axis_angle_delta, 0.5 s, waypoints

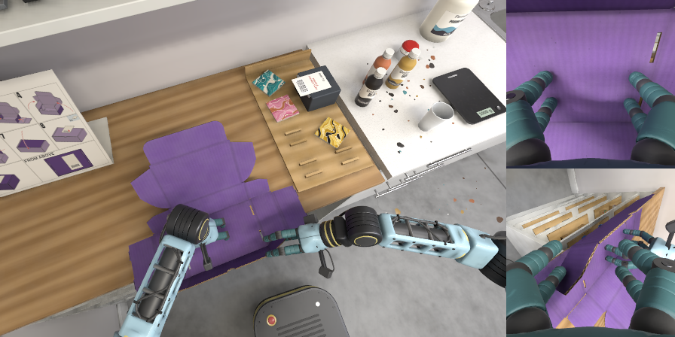R 416 69 966, 10 76 -64, 8 64 77, 64, tips 19 -40 131, 19 40 131, -19 40 131, -19 -41 131. L 499 251 916, 0 0 -100, -5 100 0, 87, tips 19 52 131, 19 -52 131, -19 -52 131, -19 52 131. Base. Camera 377 156 1638, 37 -12 -92, -29 -96 1

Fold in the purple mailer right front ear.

right position: 4.3 4.6 1.7; rotation: 0.09 1.00 0.01 0.1; gripper: 6.4; thumb: 0.0 0.0 0.0; index: 0.0 0.0 0.0; middle: 0.0 0.0 0.0; ring: 0.0 0.1 0.0
left position: -0.1 0.1 -1.0; rotation: 0.25 0.14 -0.96 0.4; gripper: 7.2; thumb: 0.0 -0.4 0.1; index: 0.0 0.2 0.1; middle: 0.0 0.1 0.0; ring: 0.0 0.0 0.0
base: 0.0 0.0 0.0
